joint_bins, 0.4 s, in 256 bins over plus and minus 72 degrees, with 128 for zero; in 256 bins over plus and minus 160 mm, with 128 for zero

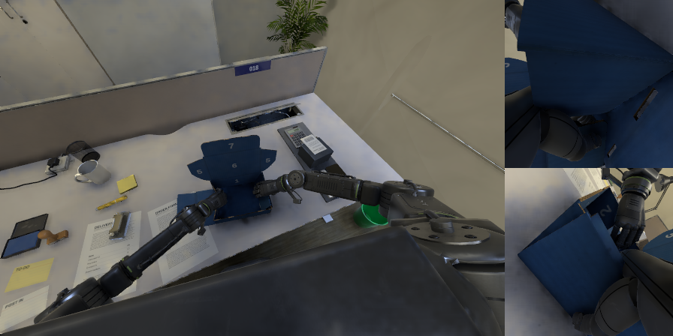R joints 29 48 -71 89 97 -26 -86, 422 -139 759, 29 13 -95, 0 99 13, 33, tips 11 22 103, 19 67 106, 2 67 105, -11 64 102, -23 60 91. L joints 14 32 -59 95 3 -24 -26, 452 60 764, 68 10 -73, -13 99 1, 0, tips 11 -33 103, 18 -43 106, 4 -42 104, -11 -41 102, -23 -42 91. Torso joints 800. Base. Camera 118 -15 1458, 54 -13 -83, -23 -97 0

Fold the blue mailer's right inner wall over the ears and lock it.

129 127 131 124 138 118 125 55 128 128 128 128 128 128 128 128 128 128 128 128 128 128 128 128 128 128 128 128 128 128 0 128 128 128 128 128 128 128 128 128 128 128 128 128 128 128 129 128 128 128
